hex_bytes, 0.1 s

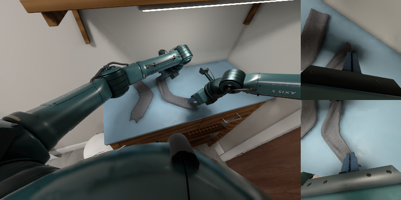R 198 421 356, -28 88 38, 80 -1 60, 2. L 75 422 519, -28 88 38, 80 -1 60, 2. Base. Head 12 50. Camera 612, 0 76 64, 100 0 0

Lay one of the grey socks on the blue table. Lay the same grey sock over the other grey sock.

8517B677C7F87F681DFF88497D177B7EE80181AFFF800800800800800
